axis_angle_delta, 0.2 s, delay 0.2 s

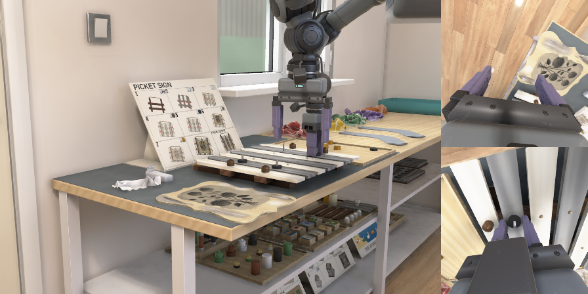R 270 -173 55, 0 0 -100, 42 91 0, 35. L 278 305 182, 0 0 -100, 98 -18 0, 94. Base. Camera 195 1369 354, 24 -95 -19, -97 -24 0

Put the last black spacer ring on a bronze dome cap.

right position: -0.1 -0.1 1.9; rotation: -0.49 -0.86 -0.14 0.1
base: 0.0 0.0 0.0
